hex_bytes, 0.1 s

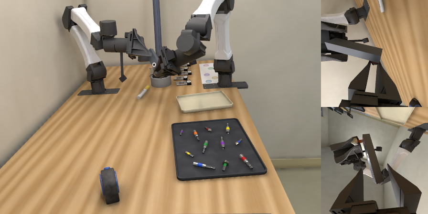R -59 266 1061, 97 6 -24, 18 49 85, 65. L -37 309 991, -89 40 23, 19 77 -61, 18. Camera 466, -4 41 91, 100 9 0

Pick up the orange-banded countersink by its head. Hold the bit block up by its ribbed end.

7D07C481C8528238B720F8138017CA7DC7D7739E68
